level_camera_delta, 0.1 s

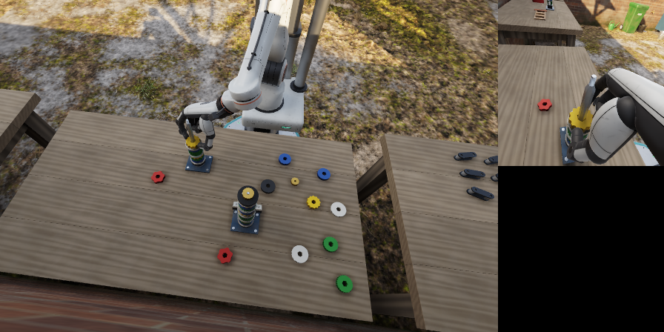R -173 703 486, -25 90 -35, -81 0 59, 28, tips 23 33 157, 23 100 159, 9 64 89, -15 61 79, -31 60 72. Base. Camera 853, 3 87 49, 100 -4 0

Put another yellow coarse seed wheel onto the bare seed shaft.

R500502501500500500485t500507498i501493499m500500500r500500500l501500500 B500500500
